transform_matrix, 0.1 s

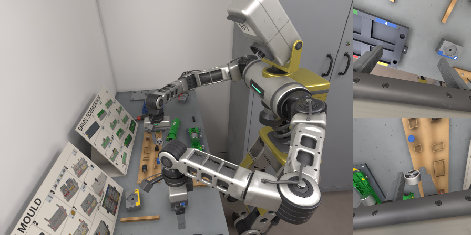R 496 -126 94, 1 0 -100, 99 -11 1, 31. L 465 297 153, 0 0 -100, 0 -100 0, 110. Base. Camera 496 766 758, -8 -85 -52, -99 14 -7
right matrix: 0.109 0.994 0.005 0.496 0.994 -0.109 -0.003 -0.126 -0.002 0.006 -1.000 0.094; gripper: 0.031
left matrix: 1.000 0.000 -0.001 0.465 0.000 -1.000 -0.001 0.297 -0.001 0.001 -1.000 0.153; gripper: 0.110
base: 0.000 0.000 0.000

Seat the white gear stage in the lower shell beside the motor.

right matrix: 0.110 0.994 -0.003 0.444 0.994 -0.110 -0.002 -0.137 -0.002 -0.002 -1.000 0.093; gripper: 0.027
left matrix: 1.000 0.000 0.000 0.465 0.000 -1.000 0.000 0.297 0.000 0.000 -1.000 0.153
